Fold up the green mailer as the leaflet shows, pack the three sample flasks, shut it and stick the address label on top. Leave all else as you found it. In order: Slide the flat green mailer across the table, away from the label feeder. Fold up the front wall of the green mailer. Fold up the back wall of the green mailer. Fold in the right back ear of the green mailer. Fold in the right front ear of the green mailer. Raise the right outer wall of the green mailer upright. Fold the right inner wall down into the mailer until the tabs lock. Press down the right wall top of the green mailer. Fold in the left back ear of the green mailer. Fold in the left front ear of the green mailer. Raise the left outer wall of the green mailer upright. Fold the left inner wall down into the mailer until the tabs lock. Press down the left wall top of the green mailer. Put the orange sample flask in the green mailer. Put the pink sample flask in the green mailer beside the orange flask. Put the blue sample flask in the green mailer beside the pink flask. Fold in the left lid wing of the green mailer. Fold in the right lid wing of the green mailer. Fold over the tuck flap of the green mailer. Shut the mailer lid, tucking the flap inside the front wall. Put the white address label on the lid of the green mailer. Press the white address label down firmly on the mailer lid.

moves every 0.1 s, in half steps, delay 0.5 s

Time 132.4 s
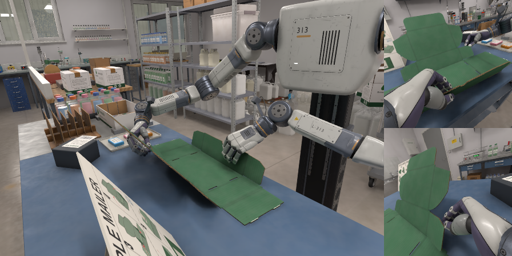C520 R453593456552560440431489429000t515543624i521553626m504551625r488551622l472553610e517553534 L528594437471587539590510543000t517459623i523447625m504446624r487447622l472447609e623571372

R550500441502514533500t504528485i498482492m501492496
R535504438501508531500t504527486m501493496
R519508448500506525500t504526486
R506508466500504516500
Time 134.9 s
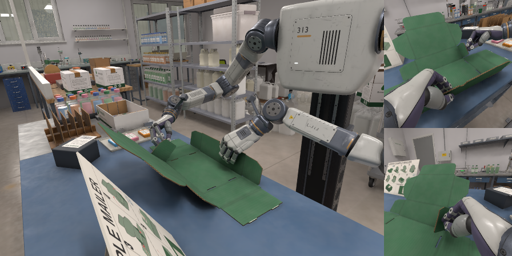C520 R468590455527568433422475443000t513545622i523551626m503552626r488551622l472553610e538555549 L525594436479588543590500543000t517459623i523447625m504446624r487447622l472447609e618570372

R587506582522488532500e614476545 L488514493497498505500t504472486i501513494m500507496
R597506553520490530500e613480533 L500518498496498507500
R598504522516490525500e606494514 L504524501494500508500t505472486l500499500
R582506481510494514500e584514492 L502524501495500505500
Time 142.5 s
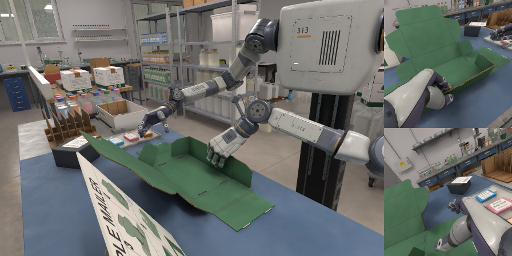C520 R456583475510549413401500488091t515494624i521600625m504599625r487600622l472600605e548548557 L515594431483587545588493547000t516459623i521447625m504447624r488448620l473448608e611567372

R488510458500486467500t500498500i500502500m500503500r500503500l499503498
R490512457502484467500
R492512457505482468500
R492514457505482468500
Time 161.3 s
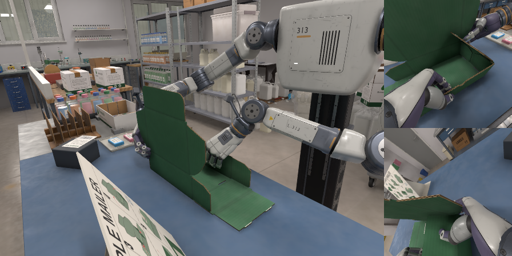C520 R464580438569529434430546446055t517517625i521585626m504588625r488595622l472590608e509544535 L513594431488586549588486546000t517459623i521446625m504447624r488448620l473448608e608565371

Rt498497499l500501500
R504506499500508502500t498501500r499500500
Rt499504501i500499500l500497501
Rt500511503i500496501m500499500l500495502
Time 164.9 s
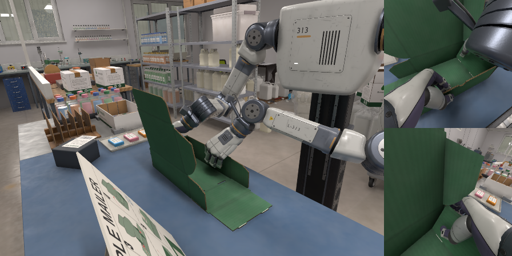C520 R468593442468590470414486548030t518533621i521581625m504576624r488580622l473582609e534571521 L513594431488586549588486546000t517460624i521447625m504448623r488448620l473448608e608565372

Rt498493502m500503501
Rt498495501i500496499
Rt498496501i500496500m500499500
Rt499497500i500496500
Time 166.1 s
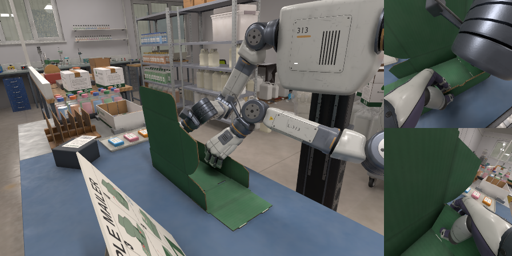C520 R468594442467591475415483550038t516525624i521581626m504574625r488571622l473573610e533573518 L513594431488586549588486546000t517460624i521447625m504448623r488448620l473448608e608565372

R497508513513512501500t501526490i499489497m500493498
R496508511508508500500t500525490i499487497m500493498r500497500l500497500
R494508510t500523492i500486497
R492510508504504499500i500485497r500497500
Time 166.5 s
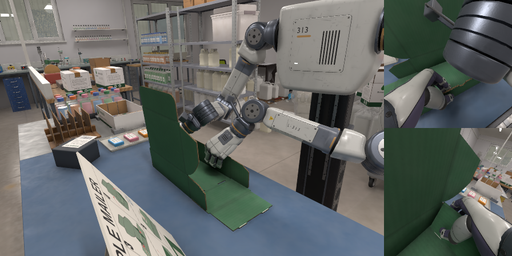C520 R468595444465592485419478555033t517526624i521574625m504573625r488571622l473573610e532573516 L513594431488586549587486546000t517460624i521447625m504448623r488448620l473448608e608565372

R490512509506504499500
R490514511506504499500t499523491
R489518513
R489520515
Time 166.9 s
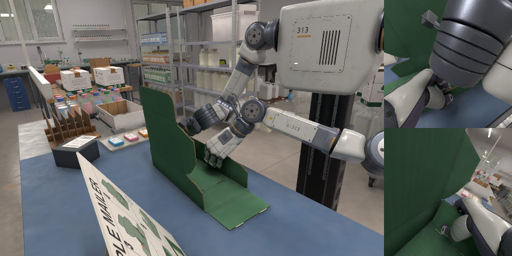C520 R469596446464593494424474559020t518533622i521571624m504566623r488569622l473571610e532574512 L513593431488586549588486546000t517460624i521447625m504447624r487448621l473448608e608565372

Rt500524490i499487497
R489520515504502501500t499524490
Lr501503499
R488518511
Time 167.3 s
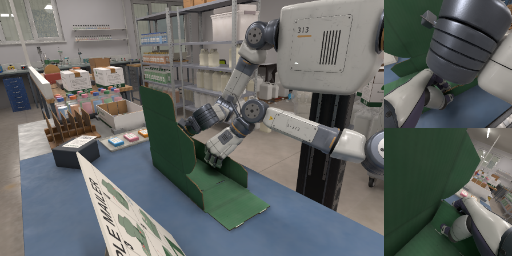C520 R469596446464593496424474560020t519533623i521570625m504565623r488567622l473570610e532574511 L513593431488586550588486546000t517459623i521447625m504447624r487448621l473448608e608565372

hold
hold
hold
hold
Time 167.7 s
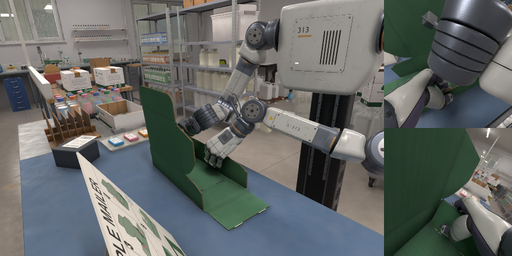C520 R469596447464593496425473560019t520533623i521570625m504565623r488567622l473570610e532574511 L513593431488586549588486546000t517459623i521446625m504446624r487447621l473448608e608565372

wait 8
R487512513499502496500
R487508513496502491500
R484502512492502485500
R486500510490502482500i500489497m500498500
R488498509487500480500
R490496509486500485500t500526490i500488497m500496500r500497500l499496500
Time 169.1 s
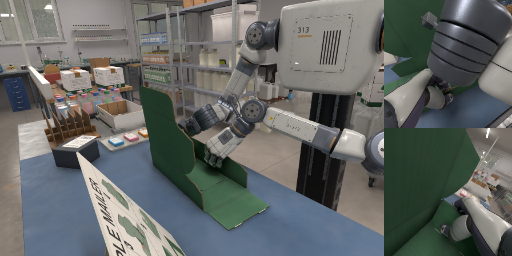C520 R469596447464593496425473560019t520534622i521570625m504565623r488567622l473570610e532574511 L513593431488586549588486546000t517459623i521446625m504446624r488447621l473448608e608565372

R491496506491500490500
Rt501525489m500496499r500497500
Rt502524489i499488497m500496499r500497500l500497500
Ri499488497m500496499
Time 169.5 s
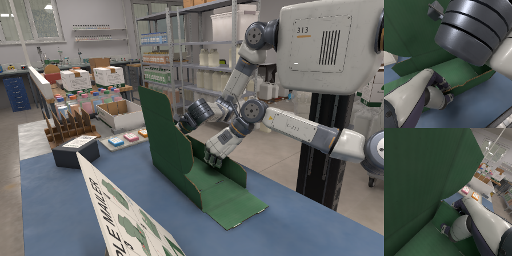C520 R468596448474596490423485562016t519534622i521567624m504563623r488567622l473570610e532574511 L513593431488586549588486546000t517459623i521447625m504447624r488447621l473448608e608565372

Rt503521491i499487497m500496499r500498500l500498500
Rm500495498r500498500l500498500 Lt502474487r500504498
Ri500487496
R500504502501502506500r500498500l500498500e500498508 Lt501476489i499513494r500503499
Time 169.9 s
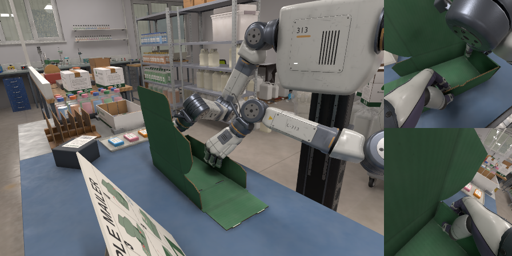C520 R468596448480597485422493563008t517540622i521565624m504561623r488564622l472566610e533574512 L513593431488586549588486546000t517459623i521447625m504447624r488447621l473448608e608565372

R506508507504506516500t503518492i500488496m500496499 Lt501477490i499512494m500506497
R510516508506508523500t503517493i500489497 Lt501479491i499511495l500499500
R510524506506504527500t502516493r500499500 Lm500505498
R505530505506500527500t500514494 Lt500480491i499510496
R503534503504496526500t498512495
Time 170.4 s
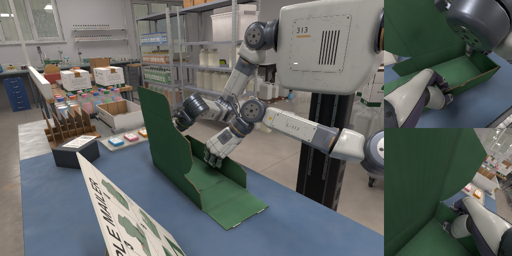C520 R468596449480597485422493563004t518542622i520563624m504559623r488561622l472563610e533574512 L513593431488586549588486546000t517459623i521447625m504447624r488447621l473448608e608565372

R501536504503496520500 L501514494t500490497i500505498m500503499r500502499
R499534502503498512500t495512495i499490497m500498500 L501510494t500501500i501500500m500501500r500501500
R497532503501500506500 L501504494t500502500i500498500m500498500r500498500l500498500
R497532503500500502500 L501496496t499504500i500496500m500496500r500496500l500496500
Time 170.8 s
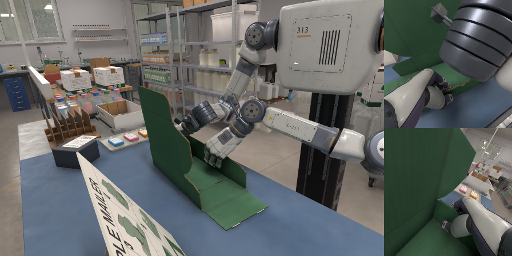C520 R469597449463593489427478565002t522544621i521564625m504559623r488559622l472562610e535575514 L513593431488586549588486546000t517459624i521447625m504447624r487447621l473448608e608565372

L502474493497500505500t499509500i500491500m500492500r499487501l499490500
L509446486490500517500t499509500i500491500m500490500r500489500
L513428470486500526500t498496501i500503501m500503501r500505500l500503501e524490463
L516424455485502530500t499495501i500503501m500503501r501506500l500503501e534486451
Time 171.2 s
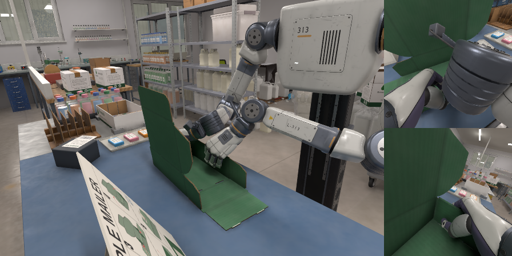C520 R470599449452587490429468563001t524546620i521564625m504559624r488559622l472561610e537575516 L514594431489586549588486546000t518461624i521445625m504446625r487446621l473447608e608565372

L510444432491504525500t499494500i500506500m500504500r501506500l500505500e547480439
L499474408504506516500t500493499i500507499m500506499r500506500l500505500e558474435
R495530505 L491500391514508509500m500505500l500504500e563466429
L486512382518510506500t500495500i500506500m500505500r500506499
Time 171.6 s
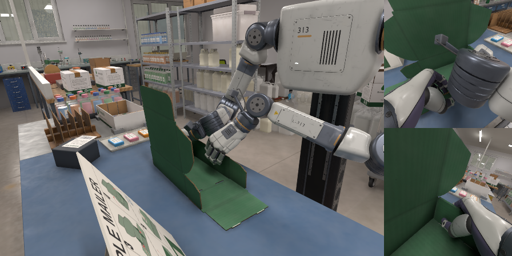C520 R470599449452587491428467562001t524546620i520565625m504559624r488559622l472561610e537575517 L516587429483587545588493547018t516469624i521437625m504436625r487435622l472438608e609565370

L485512384518510506500t500499500i500503500
L483512385517510504500t501494498i500504498m500502499
L476518389519510504500t501485494i499508496m501504498
L466526391520510506500t502484494i499508496
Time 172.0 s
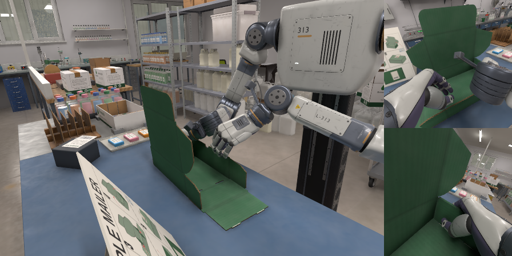C520 R470599449452587491428467562001t524546620i520565625m504559624r488559622l472561610e537575517 L517577414471585544589508544001t515460624i521445626m504444625r487445622l472446609e617561359

L451536399520510506500t501495499i500504499m500501500
L435542411518508506500t501498499i500503499m500500501
L426548431517508504500i500503499
L423548455515508505500i500503499
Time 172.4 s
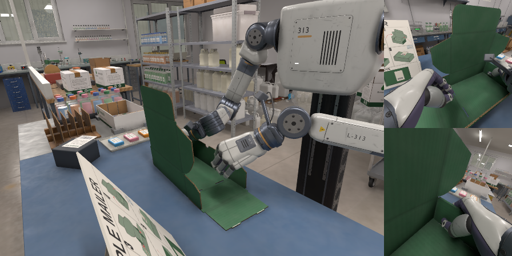C520 R470599449452587491428467562001t524546620i520565625m504559624r488559622l472561610e537575517 L516579392471578555592506539000t515458624i521448625m504448625r487449621l472447609e628553347

L435540485511506504500
L448530514
L465518525
L480510519
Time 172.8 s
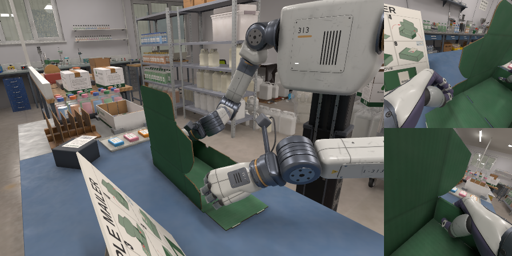C520 R470599449452587491428467562001t524546620i520565625m504559624r488559622l472561610e537575517 L506585373472569567594505534000t515457624i521447626m504448625r487449621l472447609e625546342

hold
hold
hold
hold
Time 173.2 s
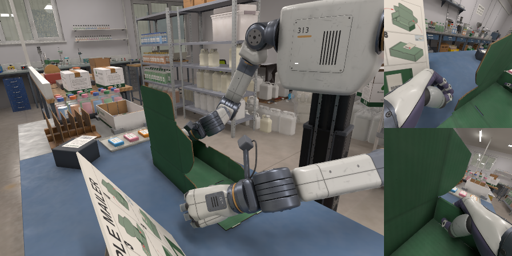C520 R470599449452587491428467562001t524546620i520565625m504559624r488559622l472561610e537575517 L495592371473564572595505531000t515457624i521447626m504448625r487449621l472447609e612551351

hold
L492504500
L490506500
hold
L492504502
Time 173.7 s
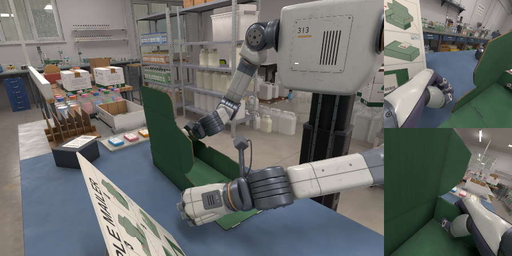C520 R470599449452587491428467562001t524546620i520565625m504559624r488559622l472561610e537575517 L494592373473564572595505531000t515457624i521447626m504448625r487449621l472447609e610551352

hold
hold
L489502515500502500500
L489500529
L509500537497498503500
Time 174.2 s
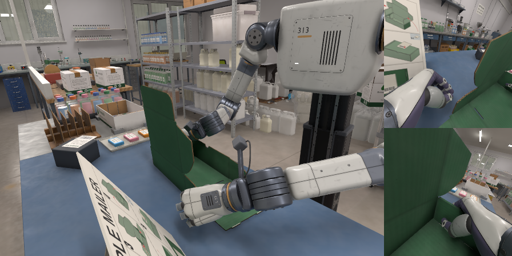C520 R470599449452587491428467562001t524546620i520565625m504559624r488559622l472561610e537575517 L494593373473564572595505531000t515457624i521447626m504448625r487449621l472447609e610551353

L533502535491492504500
L543504535487488507500e563490462
L538504540487486507500e553492471
L533502545488486509500e551522500
L527502559485486508500
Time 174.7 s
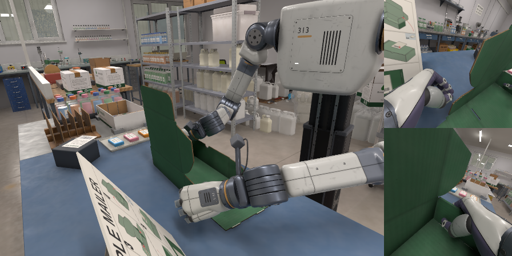C520 R470599449452587491428467562001t524546620i520565625m504559624r488559622l472561610e537575517 L493592376473564572595506530000t515457624i521447626m504448625r487449621l472447609e609551353

L521500569483488506500
L503498573480488503500
L491498574480488503500
L471498569480488503500t501497500i499504499
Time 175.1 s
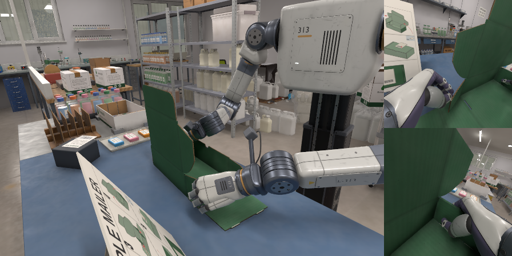C520 R470599449452587491429467562001t524547620i520565625m504559624r488559622l472561610e537575517 L501592383464568564592513537000t515457623i521447626m504448625r487449621l472447609e619550348

L456500564482490504500
L441502553484488510500
L434506541486484518500t501496499i500503499
L443506528491486521500m500500499
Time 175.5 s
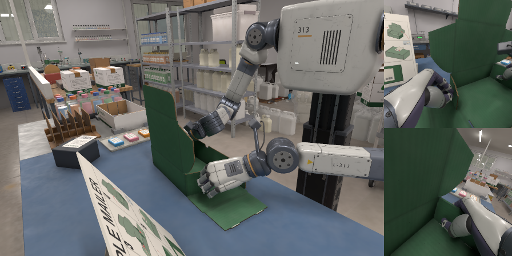C520 R470599449452587491429467562001t524547620i520565625m504559624r488559622l472561610e537575517 L505592395457573553588522542000t515457623i521447626m504448625r487449621l472447609e627563358

L461506518494492516500
Rt494509497 L479506507496498509500i500503499
L488506503497500505500
L492504502
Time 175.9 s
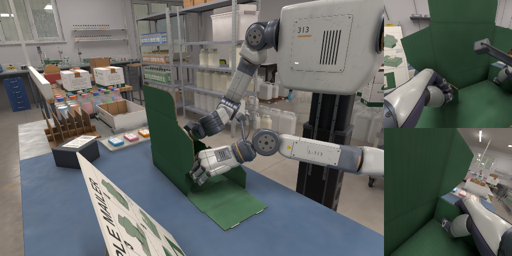C520 R470599449452587491429467562001t524547620i520565625m504559624r488559622l472561610e537575517 L497591406449576540583531546000t515457624i521448626m504448625r487449621l472447609e622572375

hold
L505502497502500493500e503496479
L522502489506502484500
L543502473509508479500t500497498
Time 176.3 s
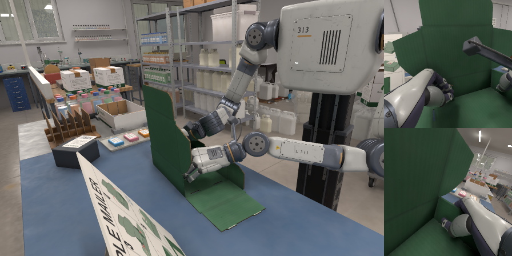C520 R469599450452587491429467562000t524547620i520566625m504560624r488559622l472561610e537575516 L491592409440572535577541548000t515457624i521447626m504448624r487449621l472447609e619576388

L554502460511516479500
L552496440514518482500
L541486420515514486500
L523478433504508489500
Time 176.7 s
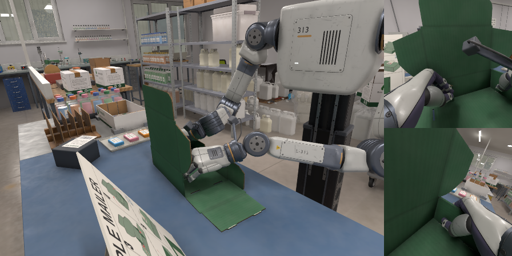C520 R470599450452587491429467562000t524547620i520566625m504560624r488559622l472561610e537575516 L492591409441572535578540549000t515457624i521447626m504448625r487449621l472447609e619577388

L506474464485500487500
L495474495470494487500
L489474507464492488500
L488478509464490488500e461494509
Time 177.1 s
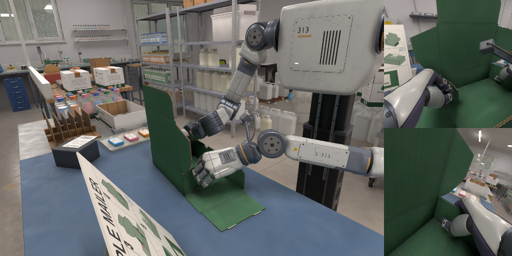C520 R470599450452587491429467562000t523547620i520566625m504560624r488559622l472561610e537575516 L502591401453576546586526544000t514457623i521447626m504448625r487449621l472447609e624571370

L488480509464490488500e455492511
L488478511464490488500
L487482515464492488500
L481488523471494490500
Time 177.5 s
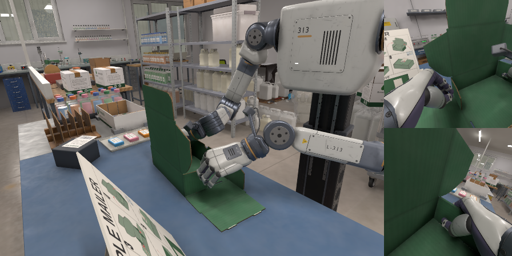C520 R470599450452587491429467562000t523547620i520566625m504560624r488559622l472561610e537575517 L505586394459584537587524542000t514457623i521447626m504448625r487449621l472447609e625565361

L474500531480494493500
L475512526
L485520514
L495524503
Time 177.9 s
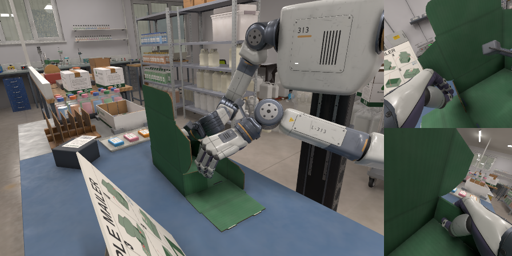C520 R470599450452587491429467562000t523547620i520566625m504560624r488559622l472561610e537575516 L504581395464592513587528542000t514457623i521447626m504448625r487449621l472447609e617564363

L498522500t501496499
L499520502
L499518504
L499516502t501490496i499507497m500502499
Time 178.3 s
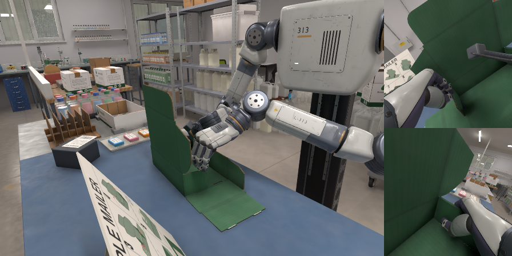C520 R469599450452587491429467562000t523547620i520566625m504560624r488559622l472561610e537575516 L501581399467595501586529541000t514457623i521447626m504448625r487449621l472447609e608563369

L496514499t503479491i499513495m500505498
L493512498t504472485i498517492m500508496
Lt504473486
Lt504477487i497514493m501506497
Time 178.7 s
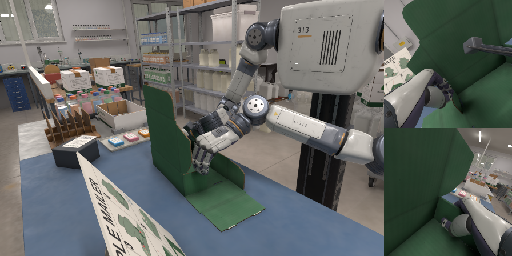C520 R470599450452587491429467562000t523547620i520566625m504560624r488559622l472561610e537575516 L501584399467594501586530541000t515457623i521447626m504448625r487449621l472447609e609565370

Lt502489494i497506497m501504498
Lt500500499i497500501m501502500
Rt494506497i500489497 Lt498510504i498495503m500500501
R496534501t494504498i501490498m501498499 Lt499509504i498498501
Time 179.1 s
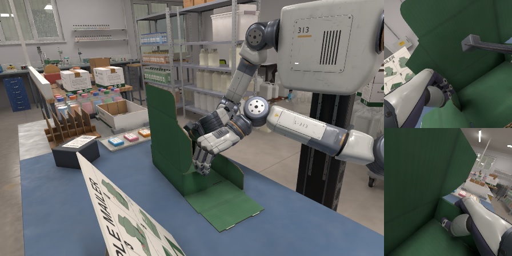C520 R469599450452587491429467562000t523548620i520566625m504560624r488559622l472561610e537575516 L502585400467594501586530541000t514450621i524450625m504449624r487449621l472447609e610565370

R496538501t493502499i501491498 Lt501498499i498505497m500503498
Rt493501499i500492498m500499499 Lt503487494i497512495m501505497
R496540501t493501500m500499500 Lt504483491i497514493m501507496
R498540500t494501500i500493498 Lt504486494i497512494m501506497
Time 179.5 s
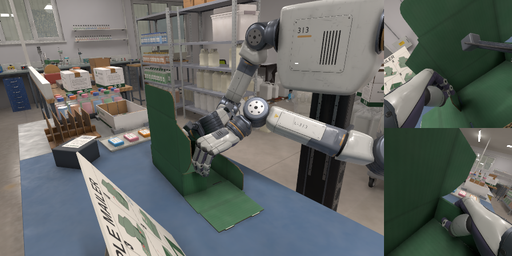C520 R469599450452587492429467562000t523548620i520566625m504560624r488559622l472561610e537575516 L502585400467594501586530541000t515446619i524451625m504449625r487449621l472447609e610565370

R498540500t494501500 Lt504484492i498514493m501507496
Lt504487493i498512494m501506496
Ri500493499 Lt505485491i498514493m501507496
Rt495501500
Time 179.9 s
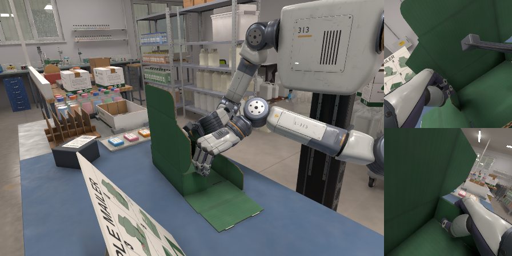C520 R469599450452588492429467562002t522546620i521566625m504560624r488559622l472561610e537575516 L502585400467594501586530541000t514445619i523451625m504449625r487449621l472447609e610565370

hold
hold
Lt505486492
Rt497503498
